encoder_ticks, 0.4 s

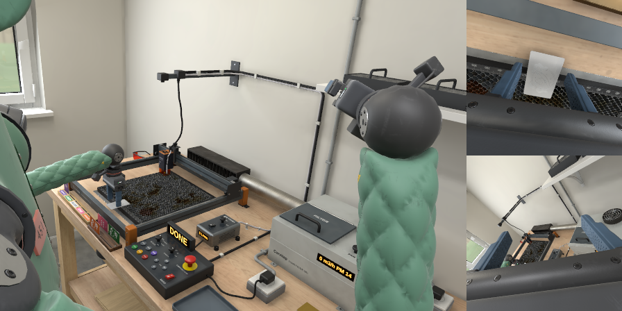R joints 46 20 -6 132 -116 78 30, 671 -111 676, 59 80 -10, 72 -57 -40, 110. L joints -22 47 36 94 -129 98 -6, 426 858 47, -1 0 -100, -25 97 0, 68. Torso joints 865. Base. Camera 170 -541 790, 47 81 -35, 88 -48 8
2569,2276,1983,3548,733,2940,2389,110,1794,2584,2456,3118,580,3158,1981,68,865,0,0,2048

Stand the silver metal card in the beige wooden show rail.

2569,2276,1984,3549,734,2941,2389,110,1792,2581,2452,3115,577,3150,1979,68,865,0,0,2048
